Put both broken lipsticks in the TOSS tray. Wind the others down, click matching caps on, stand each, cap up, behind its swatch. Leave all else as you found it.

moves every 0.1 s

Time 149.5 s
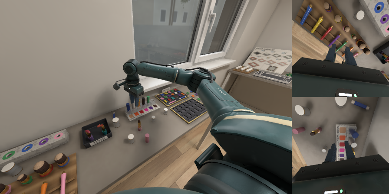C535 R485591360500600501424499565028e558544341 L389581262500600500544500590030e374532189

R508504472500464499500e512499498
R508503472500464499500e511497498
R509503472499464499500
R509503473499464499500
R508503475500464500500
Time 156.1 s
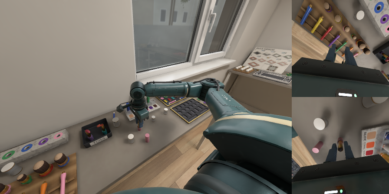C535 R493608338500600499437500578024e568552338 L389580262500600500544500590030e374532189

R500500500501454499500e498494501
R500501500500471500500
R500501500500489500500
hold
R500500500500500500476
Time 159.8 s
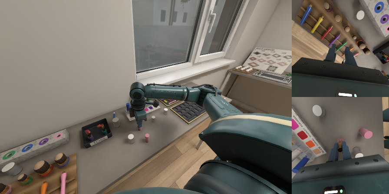C535 R492608338500600500533500406014e567559337 L389581262500600500544500590030e374532189

R500501499
R500500499
R500500499500500500512
hold
R500499500
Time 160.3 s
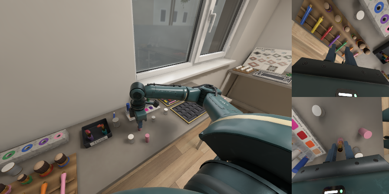C535 R493608338500600500533500406026e567559337 L389580262500600500544500590030e374532189

hold
hold
hold
R500487500500495500500
R501474498500487500509
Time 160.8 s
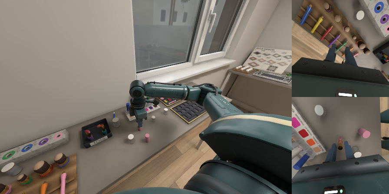C535 R493604338500600500538500408026e567558337 L389581262500600500544500590030e374532189

R507471489500478500500
R513477480500470500500
R518488472500466499500
R519499468500466499500
R517507472500466500500e515499494
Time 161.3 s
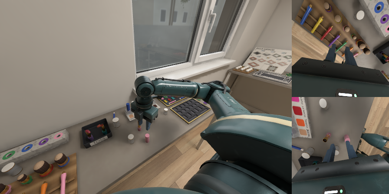C535 R500597325500600500582500443035e573554336 L389581262500600500544500590030e374532189

R513509480500468500500e512499495
R507507489500480499500e506499498
hold
hold
hold
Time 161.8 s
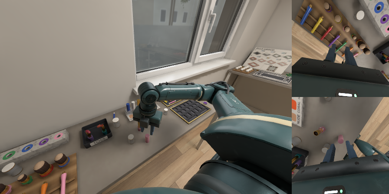C535 R503599321500600500594500465035e576554335 L389581262500600500544500590030e374532189

R500513500500500500500
R499527499
R500531499
R500527500
R500517500
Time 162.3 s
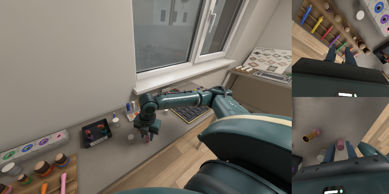C535 R503611320500600500594500465035e577559334 L389581262500600500544500590030e374532189

R499508500
hold
hold
R501500500500500500465
hold
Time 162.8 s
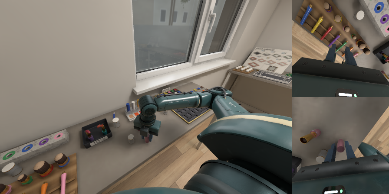C535 R503613320500600500594500465024e577560334 L389581262500600500544500590030e374532189

R500500500
hold
hold
hold
R500484500
R500468500500499500500
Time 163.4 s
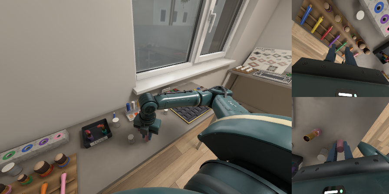C535 R503611320500600500594500465020e577559334 L389581262500600500544500590030e374532189

R500460501500493500500
R498461503500485500500
R492469512499476499500
R486480522500469499500
R483491529500466500500
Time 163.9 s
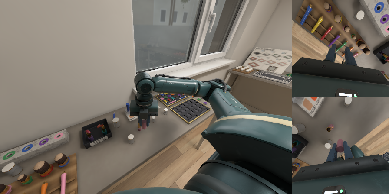C535 R499592327500600500600500505020e572553337 L389581262500600500544500590030e374532189

R482499530500465500500e486498505
R484502527500464500500e486496505
R487502521501467500500
R493501511501479500500
R498500504
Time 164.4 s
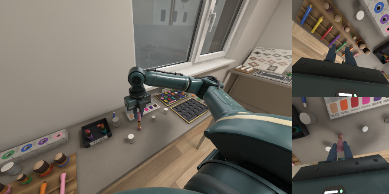C535 R492592338500600500585500552020e566551339 L389580262500600500544500590030e374532189

hold
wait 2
R500502499
R501504499
R501505499
R500505500
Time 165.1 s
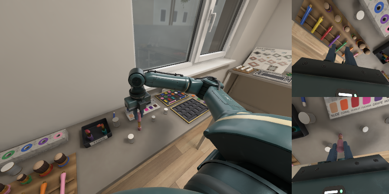C535 R492594338500600500585500553020e566551339 L389580262500600500544500590030e374532189

R500504500
R500504500
R500505500
R500505500
hold
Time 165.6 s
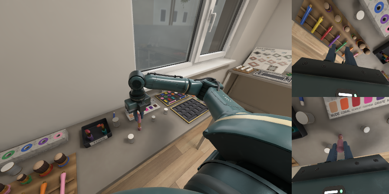C535 R492596338500600500585500553020e567552339 L389580262500600500544500590030e374532189

hold
hold
R500507500
R500515500
R500518501
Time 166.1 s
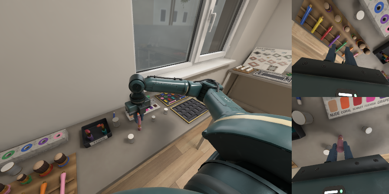C535 R492600338500600500585500553020e567554338 L389580262500600500544500590030e374532189

R500517501
R500515500
R500512500
R500509500
R500509500
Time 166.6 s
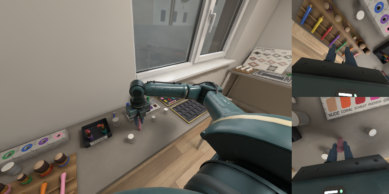C535 R492606338500600500585500553020e567556338 L389580262500600500544500590030e374532189

R500510500
hold
hold
R500492500
R500475500500498500500
R500461500500490500500
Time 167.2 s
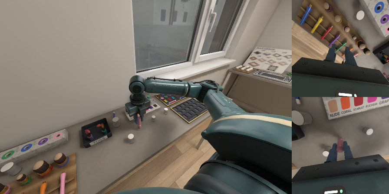C535 R492599338500600500583500556020e567555338 L389580262500600500544500590030e374532189

R501457499500480500500
R501458502500471500500
R502462506500466499500e497476503
R506472516500464499500e504475500 Le500498500
R511482527500464499500e510485498
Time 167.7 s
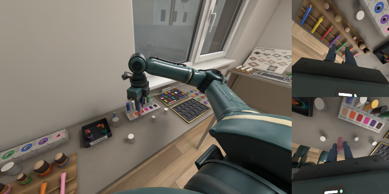C535 R494580343500600500539500592020e567545339 L389580262500600500544500590030e374532189

R513492534500464500500e508494498
R513498536501463500500e509499497
R514500537501463500500
R514500536501463499500
R514502537500463499500
